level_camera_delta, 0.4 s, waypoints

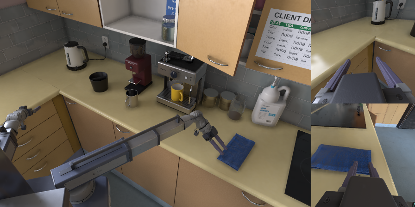R 368 949 721, 62 59 -51, -63 0 -77, 32. L -814 915 1036, -18 46 87, 98 0 20, 80. Camera 1906, 0 65 76, 100 0 0

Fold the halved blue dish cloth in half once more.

R493529470513504514468 L500500500
